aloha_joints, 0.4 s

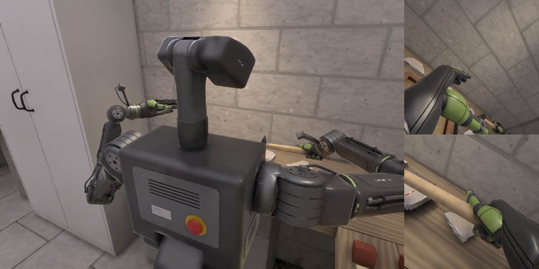R joints 78 55 -84 97 61 -44 49, 589 -214 76, 12 25 -96, 98 10 15, 0, tips 65 97 77, 22 34 65, 6 35 56, -11 33 52, -28 42 69. L joints 6 40 43 127 92 -68 74, 404 315 323, 35 -94 0, -93 -35 6, 96, tips 15 12 123, 21 -106 124, 4 -106 125, -13 -107 122, -28 -104 102. Torso joints 342. Base. Camera -377 -230 603, 81 42 -41, 45 -89 -2
[0.104, 0.700, 0.745, 2.208, 1.605, -1.186, 1.288, 1.00, 0.015, 0.012, 0.123, 0.021, -0.106, 0.124, 0.004, -0.106, 0.125, -0.013, -0.107, 0.122, -0.028, -0.104, 0.102, 1.364, 0.961, -1.463, 1.694, 1.061, -0.773, 0.860, 0.00, 0.065, 0.097, 0.077, 0.022, 0.034, 0.065, 0.006, 0.035, 0.056, -0.011, 0.033, 0.052, -0.028, 0.042, 0.069, 0.342, 0.000, 0.000, 0.000]

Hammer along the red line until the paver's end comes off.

[0.105, 0.701, 0.745, 2.208, 1.605, -1.186, 1.287, 1.00, 0.015, 0.012, 0.123, 0.021, -0.106, 0.124, 0.004, -0.106, 0.125, -0.013, -0.107, 0.122, -0.028, -0.104, 0.102, 1.430, 0.983, -1.370, 1.692, 1.299, -0.734, 0.867, 0.00, 0.065, 0.096, 0.079, 0.022, 0.035, 0.062, 0.006, 0.037, 0.056, -0.011, 0.034, 0.049, -0.028, 0.042, 0.067, 0.342, 0.000, 0.000, -0.001]
